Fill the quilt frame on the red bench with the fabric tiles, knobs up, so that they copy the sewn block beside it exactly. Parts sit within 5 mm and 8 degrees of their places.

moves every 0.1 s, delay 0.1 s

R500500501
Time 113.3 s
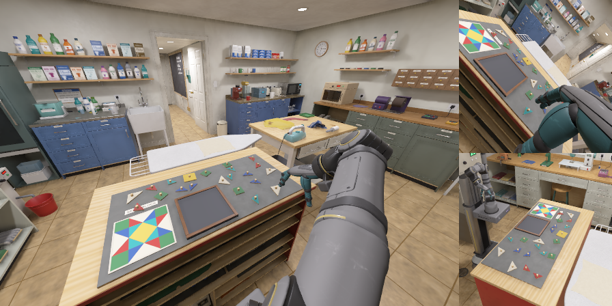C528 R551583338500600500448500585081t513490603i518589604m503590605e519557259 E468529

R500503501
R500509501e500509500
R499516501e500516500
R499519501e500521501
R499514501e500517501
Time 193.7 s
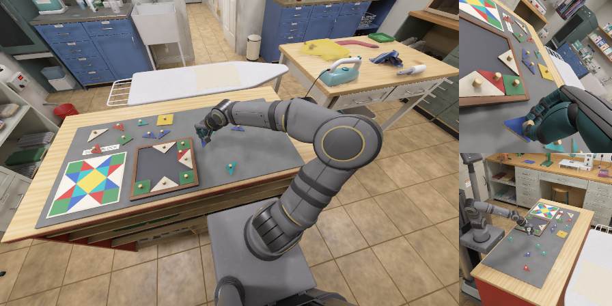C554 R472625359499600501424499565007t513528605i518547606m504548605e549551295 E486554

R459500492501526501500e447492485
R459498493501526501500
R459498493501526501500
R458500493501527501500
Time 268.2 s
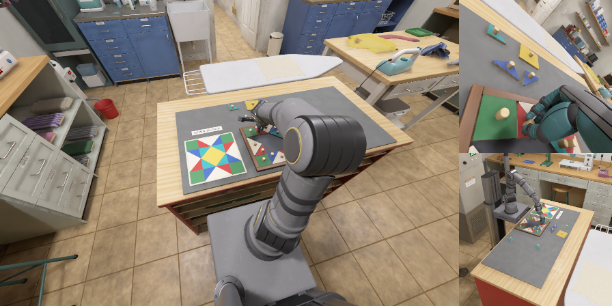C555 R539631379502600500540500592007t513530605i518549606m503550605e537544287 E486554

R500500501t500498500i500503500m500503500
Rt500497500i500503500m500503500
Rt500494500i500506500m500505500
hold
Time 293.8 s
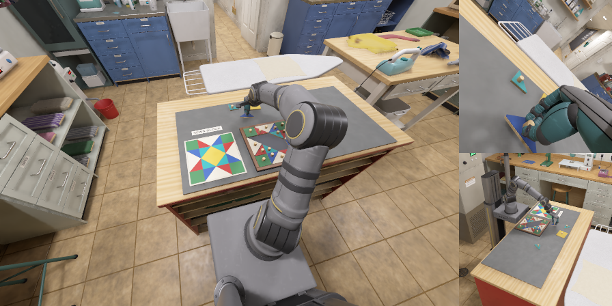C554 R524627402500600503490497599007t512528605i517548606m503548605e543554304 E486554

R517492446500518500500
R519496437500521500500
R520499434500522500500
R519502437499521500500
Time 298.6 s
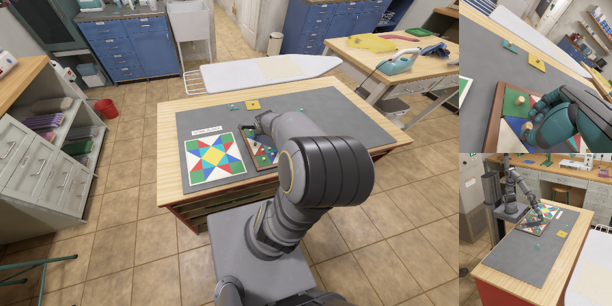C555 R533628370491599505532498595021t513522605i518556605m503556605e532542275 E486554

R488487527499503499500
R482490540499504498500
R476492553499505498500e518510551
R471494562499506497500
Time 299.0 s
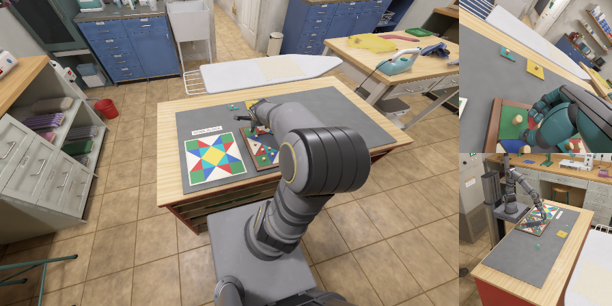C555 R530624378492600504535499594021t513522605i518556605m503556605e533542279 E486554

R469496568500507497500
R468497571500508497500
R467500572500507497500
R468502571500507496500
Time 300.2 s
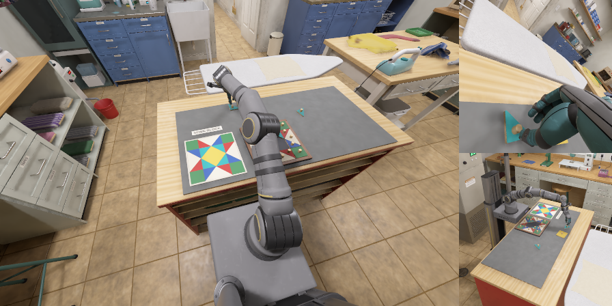C554 R506627425501600502551498586021t513522605i518556605m503556605e523579327 E486554

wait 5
R501499500
hold
hold
R500506500
R500512500
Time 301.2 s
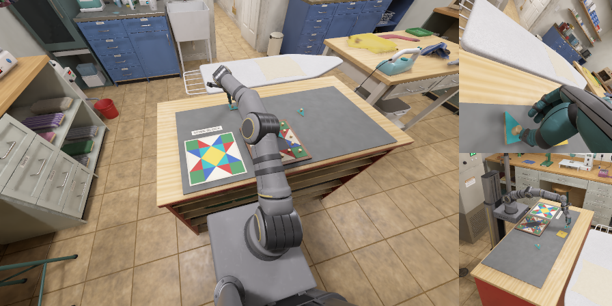C554 R506627425501600502551497586021t513522605i518556605m503556605e523579327 E486554

R500518500
R500519500t500502500i500498500m500498500
R500516500t500503499i500499500m501500500
R500511500t500502500i500499500m500499500
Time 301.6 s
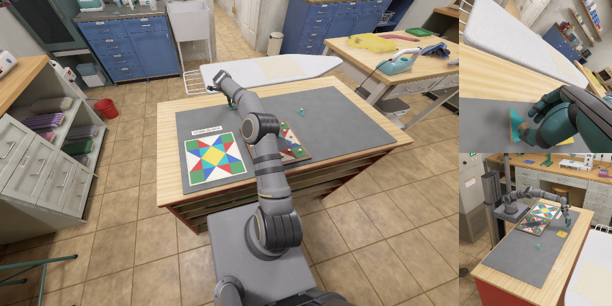C554 R506632425501600502551497586019t513523605i518555605m503555605e523579327 E486554

Rm500499500
hold
hold
Rt500503500i500498500m500498500
Rt500506500i500495500m500496500
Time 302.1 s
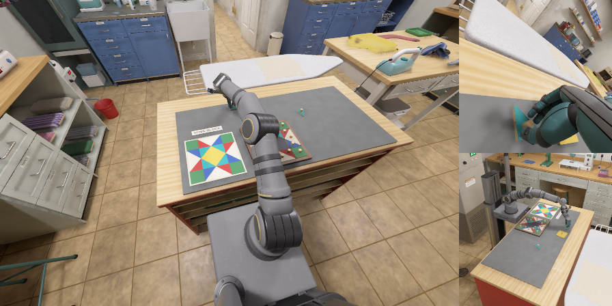C554 R506634425501600502551497586017t513525605i518555605m503554605e523580327 E486554

Rm500496500
Rt500506500i500495500m500496500
Rt500506500i500495500m500495500
Rt500500499i500499500m500495500
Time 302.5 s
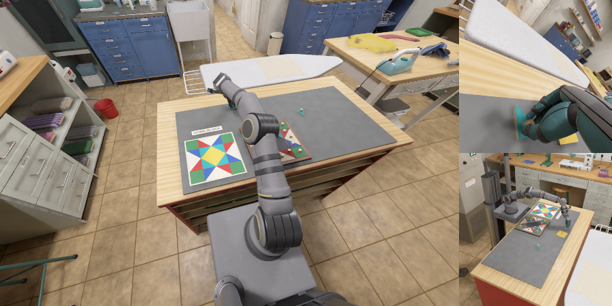C554 R506634425501600502551497586008t513530605i518550606m503550605e523580327 E486554

Rt500503498i500498499m500500499
Rm500501499
R501499500
R501491500
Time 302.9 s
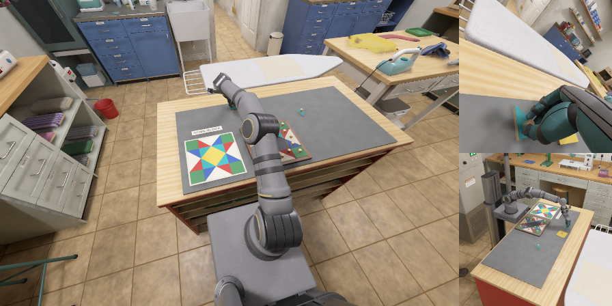C554 R506634425501600502551497586007t513530604i518549605m503550605e523580327 E486554

R501481499
R503474496500497500500
R506472492500494500500e514480491
R513477485500490500500
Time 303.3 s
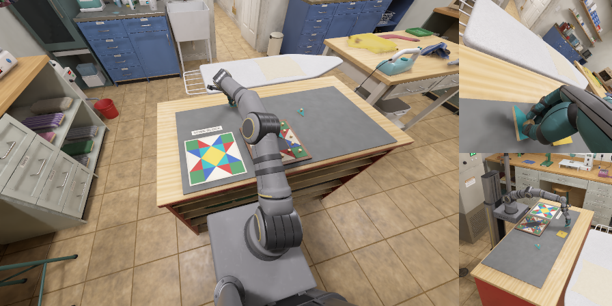C554 R506629425501600502550497587007t513530604i518550605m503550605e523579327 E486554

R519484479500486500500
R525490471500481500500
R529494465500478500500
R532496461500475500500
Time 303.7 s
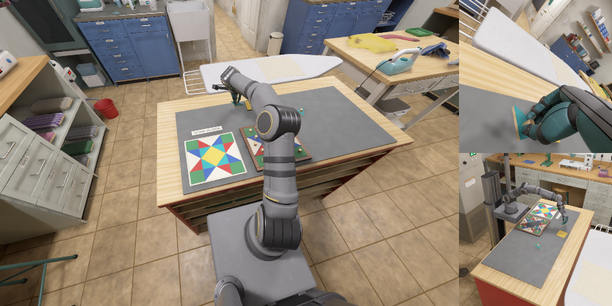C554 R512624418501600503536497593007t513530604i518550605m503550605e532568321 E486554

R533498459500475500500
R533499459500474500500
R533500460499474500500
R533500461499474499500
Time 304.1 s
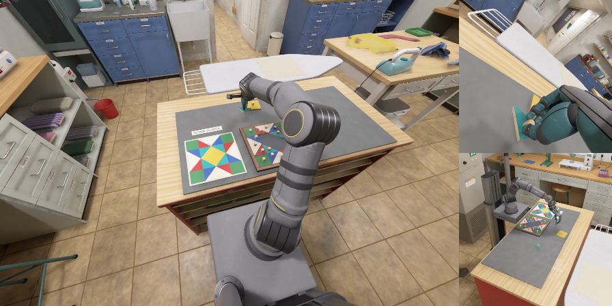C554 R521623406500600503509497600007t513530604i518550605m503550605e542556307 E486554

R534500461499474499500e540493464
R533500461499474500500
R534500461499474500500
R533499461500474501500
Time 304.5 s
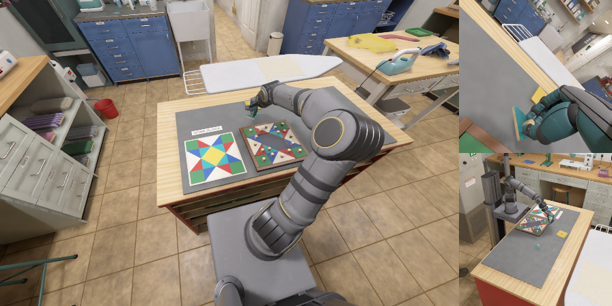C554 R532623393500600502481498598007t513530604i518550605m503550605e554553296 E486554

R533499461500474501500
R533499461500474501500
R534499461500474500500
R534500461500474500500
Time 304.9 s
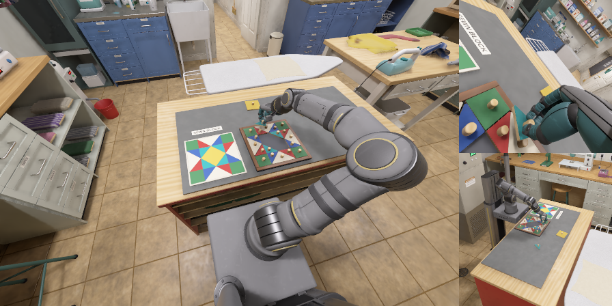C555 R543622383499600502455497589007t513530604i518550605m503550605e571555287 E486554

R534500461500474500500
R534501461499473501500
R533501462499474501500
R532502464499475501500
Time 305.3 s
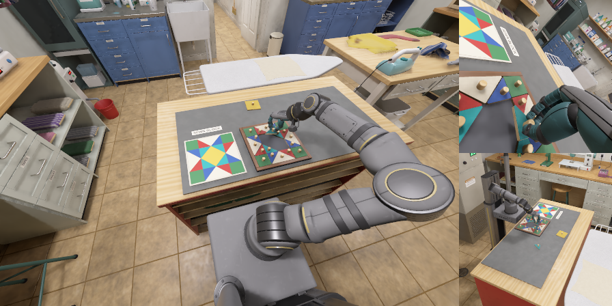C555 R553622371499600503432497573007t513530604i518550605m503550605e583564277 E486554

R529502466499477500500e520529481
R524502472499481500500
R519501479499485500500
R512501487
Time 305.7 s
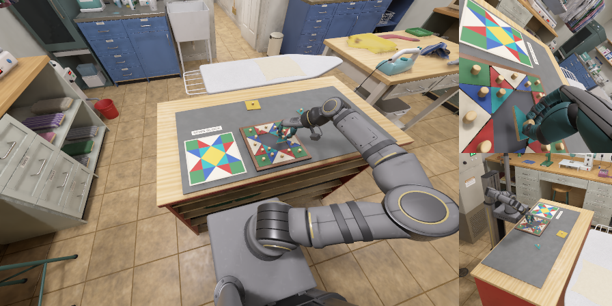C555 R562623361498600502416497555007t513530604i518550605m503550605e590573270 E486554

hold
hold
R500500500
hold
hold
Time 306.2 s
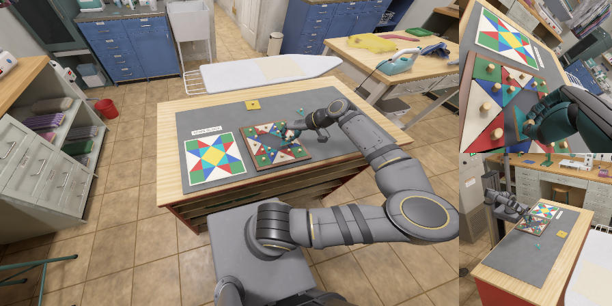C555 R564623358498600501413497550007t513530604i518550605m503550605e591576269 E486554

hold
hold
R499500501
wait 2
R500507500502502502500
R500514499503504503500
R501519499503505503500
R500518499
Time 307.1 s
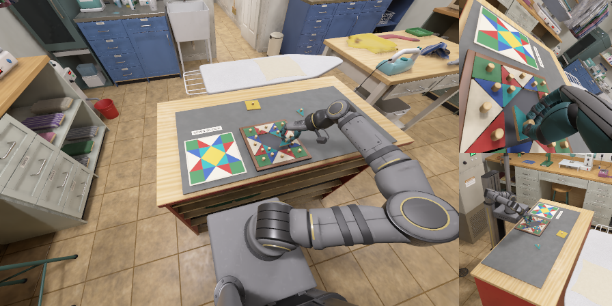C555 R564625358496600503414496551007t513530604i518550605m503550605e592577268 E486554

R501514499501502501500
R502510498
R503506498
R503503498t500502500m500499500
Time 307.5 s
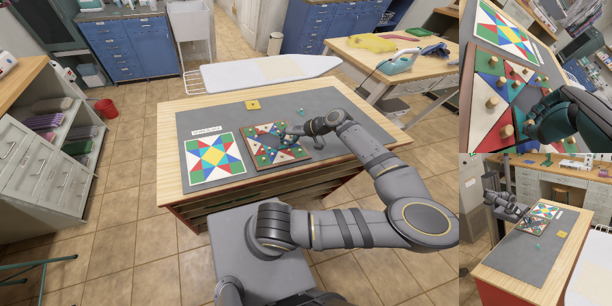C555 R564630357495600505416493554007t513530604i518550605m503550605e593579266 E486554

Rt500501500i500499500
R501501499t500499500i500501500m500501500
Ri500502500m500502500
Rt500498500i500502500m500503500
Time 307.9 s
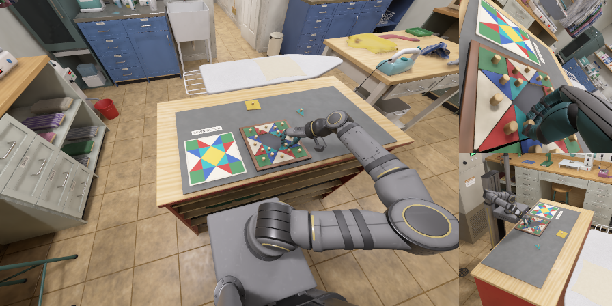C555 R565630357495600505416493554008t513529605i518550606m503550605e593579265 E486554

Rt500497500i500503500m500503500
Rt500494500i500505500m500505500
Rm500503500
hold
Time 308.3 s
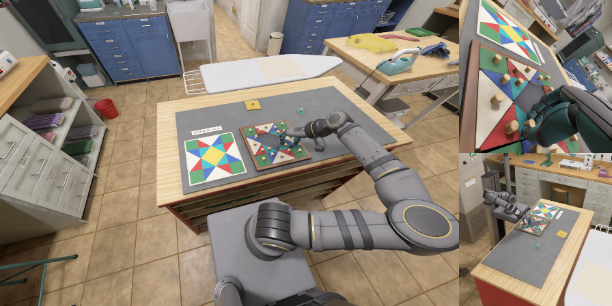C555 R565631357495600505416493554017t513525604i518555606m503555605e593579265 E486554

hold
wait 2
R499493501
R498487502
R500483505500502500500
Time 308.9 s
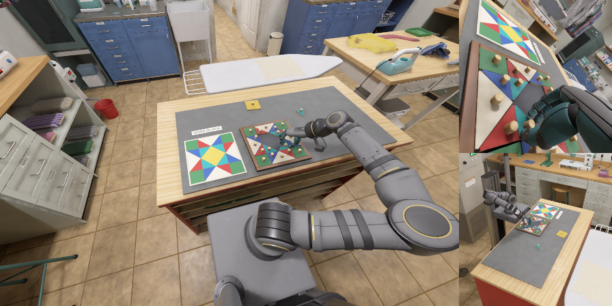C555 R565630357495600505416493554021t512523604i518556606m503556605e593579265 E486554

R502484509500505500500
R507488516500509500500
R511491523500514500500
R516494530499518500500
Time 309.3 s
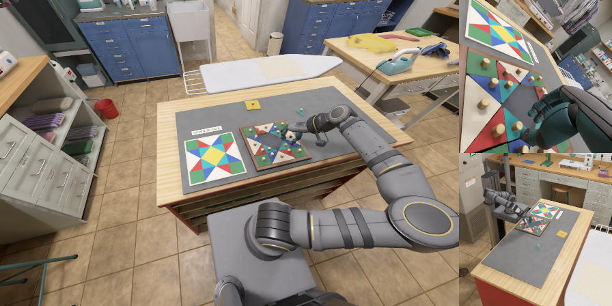C555 R566625360495600505419493559021t512523604i518556606m503556605e592577266 E486554

R518496535499522500500
R520497538499524500500
R521497539500525500500
R521497539500525500500
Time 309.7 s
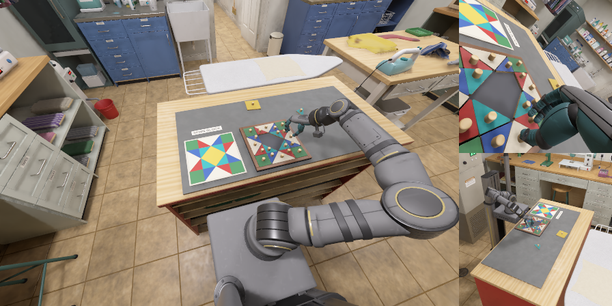C555 R572624370496600504435494575021t512523604i518556606m503556605e590573272 E486554

R521497539500525500500
R521498540500525500500
R521498540500526500500
R521499540499526499500
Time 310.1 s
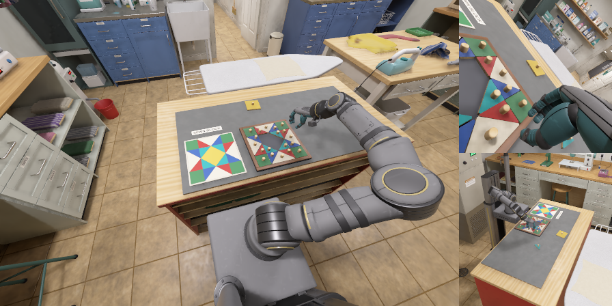C555 R579623382497600505457495590021t512523604i518556606m503556605e587569279 E486554

R521499539499526499500
R521500539499525499500
R521501539500525499500
R521501540500525500500
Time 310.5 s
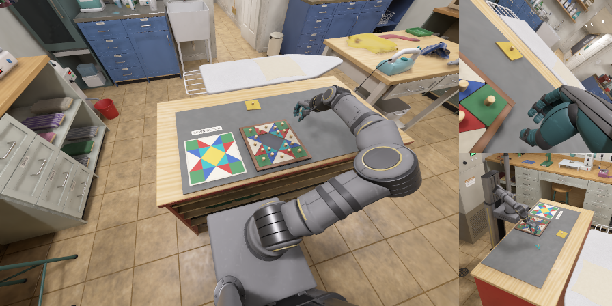C555 R585623394498600504484496599021t512523604i518556606m503556605e582566289 E486554

R521502540500525499500
R521502540500525500500e484511539
R521503539499525499500e484515540
R520504537499524500500e484520540
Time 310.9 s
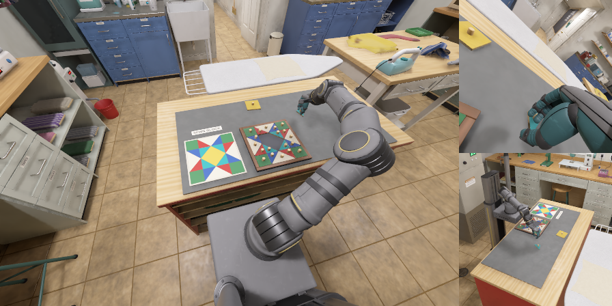C555 R592624406499600504510497599021t512523604i518556606m503556605e577567301 E486554

R518504534499522499500
R515504528500519499500
R511503522500514499500
R507502513500509499500
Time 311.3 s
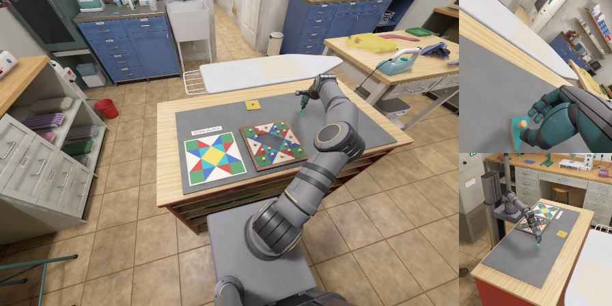C554 R596626414500600503533497594021t512523604i518556606m503556605e570576311 E486554

hold
hold
hold
hold
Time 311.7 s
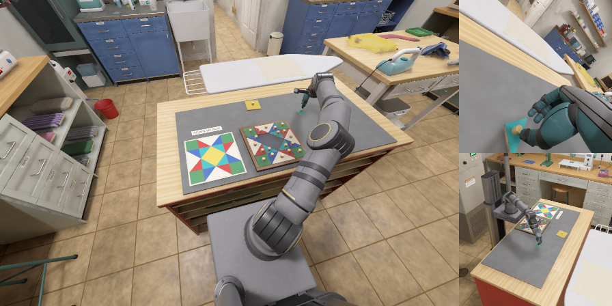C554 R598627417501600503539497592021t512523604i518556606m503556605e568579315 E486554

R499507501
R499514501
R500519501
R500519500t500501500i500499500
R500515500t500503500i500498500m500499500
